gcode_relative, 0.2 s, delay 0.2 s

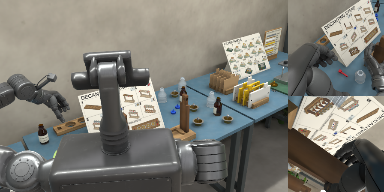R 549 11 167, 51 -86 -1, 86 51 -2, 50, tips 16 14 124, 21 79 126, 4 80 125, -13 79 121, -27 89 109. L 439 231 347, 0 -42 -91, -100 0 0, 73, tips 15 -3 125, 21 -90 126, 3 -91 125, -13 -91 122, -28 -92 108. Base. Camera -563 -50 910, 89 -3 -45, -6 -100 -4

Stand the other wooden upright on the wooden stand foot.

T1 G91 G1 X0.1 Y-0.1 Z-4.5 A0.0 B0.0 C0.0 S35.4
T2 G91 G1 X0.0 Y0.0 Z0.0 A0.0 B0.0 C0.0 S72.4
